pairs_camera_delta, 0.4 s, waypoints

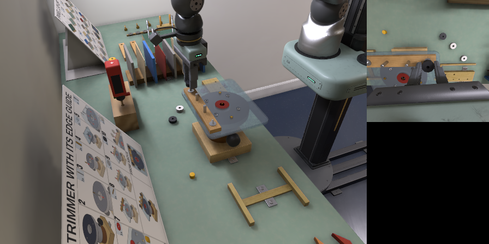R 20 -115 819, 5 75 66, -39 -59 71, 27. Base. Camera 641, -5 -75 -66

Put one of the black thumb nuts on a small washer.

position x=+1 y=+7 z=+7 grip=-27 | base forward=+0 left=+0 turn_left=+0.0
